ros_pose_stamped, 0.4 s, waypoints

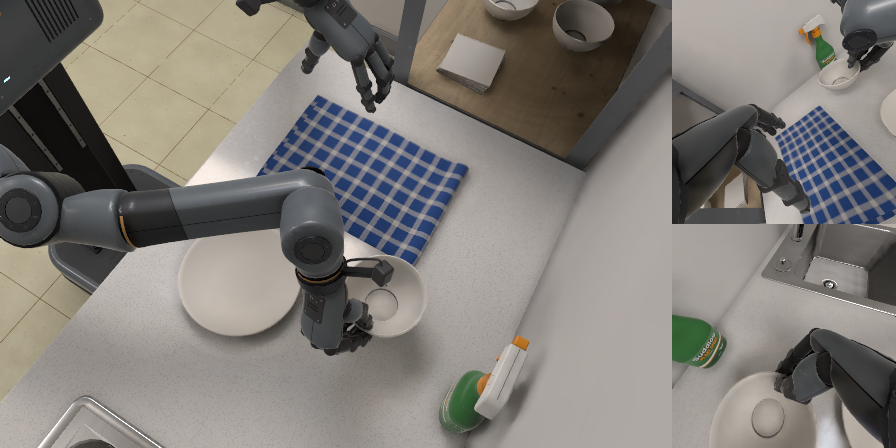R 789 -105 85, 42 40 -81, 0 -90 -44, 0, tips 17 38 123, 24 52 125, 6 53 124, -13 49 121. L 582 172 214, 0 0 -100, -100 0 0, 96, tips 17 13 122, 29 -106 123, 6 -107 125, -18 -107 121. Camera 836 -314 848, -20 39 -90, 86 51 4
right_pose: {position: {x: 0.7889, y: -0.1055, z: 0.0848}, orientation: {x: -0.951, y: 0.048, z: -0.211, w: 0.222}}
right_gripper: {position: 0.0000}
right_thumb: {thumb_x: 0.0167, thumb_y: 0.0382, thumb_z: 0.1230}
right_index: {index_x: 0.0239, index_y: 0.0518, index_z: 0.1249}
right_middle: {middle_x: 0.0056, middle_y: 0.0529, middle_z: 0.1240}
right_ring: {ring_x: -0.0127, ring_y: 0.0489, ring_z: 0.1210}
left_pose: {position: {x: 0.5818, y: 0.1723, z: 0.2139}, orientation: {x: 0.707, y: -0.707, z: 0.000, w: 0.000}}
left_gripper: {position: 0.0960}
left_thumb: {thumb_x: 0.0168, thumb_y: 0.0126, thumb_z: 0.1220}
left_index: {index_x: 0.0291, index_y: -0.1060, index_z: 0.1235}
left_middle: {middle_x: 0.0056, middle_y: -0.1069, middle_z: 0.1246}
left_ring: {ring_x: -0.0180, ring_y: -0.1070, ring_z: 0.1210}

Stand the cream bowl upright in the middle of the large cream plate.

right_pose: {position: {x: 0.7872, y: -0.1060, z: 0.0858}, orientation: {x: -0.950, y: 0.048, z: -0.211, w: 0.224}}
right_thumb: {thumb_x: 0.0217, thumb_y: 0.0680, thumb_z: 0.1081}
right_index: {index_x: 0.0219, index_y: 0.0331, index_z: 0.1151}
right_middle: {middle_x: 0.0056, middle_y: 0.0451, middle_z: 0.1198}
right_ring: {ring_x: -0.0127, ring_y: 0.0439, ring_z: 0.1190}
left_pose: {position: {x: 0.5816, y: 0.1721, z: 0.2140}, orientation: {x: 0.707, y: -0.707, z: 0.000, w: 0.000}}
left_thumb: {thumb_x: 0.0168, thumb_y: 0.0106, thumb_z: 0.1230}
left_index: {index_x: 0.0291, index_y: -0.1040, index_z: 0.1245}
left_middle: {middle_x: 0.0056, middle_y: -0.1039, middle_z: 0.1246}
left_ring: {ring_x: -0.0180, ring_y: -0.1040, ring_z: 0.1210}
